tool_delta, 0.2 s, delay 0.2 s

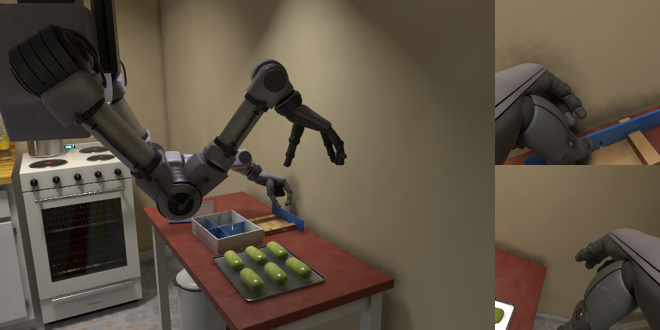R 146 216 940, 1 100 -1, 98 0 19, 96, tips 15 -12 123, 26 105 124, 5 106 125, -16 106 122, -40 102 103. L 117 482 1414, 30 88 -36, -89 12 -45, 24, tips 15 -27 125, 22 -66 126, 5 -66 125, -11 -40 66, -27 -38 59. Base. Camera 553, -1 23 97, 100 2 0

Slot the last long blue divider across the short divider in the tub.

R500500500 L494502513501500500490t500494500i499506500m500504501r500500500l500500500 B500500500
